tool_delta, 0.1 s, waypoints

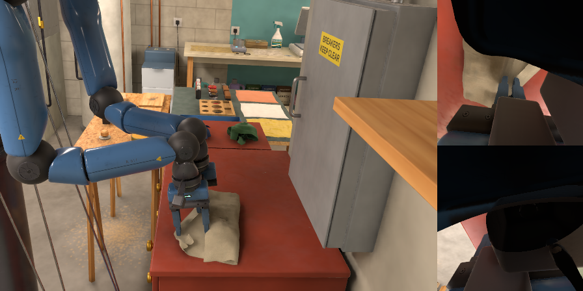R -29 591 828, 13 99 0, 99 -13 5, 59. L -7 593 935, 17 99 1, -99 17 -5, 12. Base. Camera 1530, 2 40 92, 100 -6 0

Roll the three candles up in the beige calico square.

R499499503499500499501 L501501502500500500505 B500500500
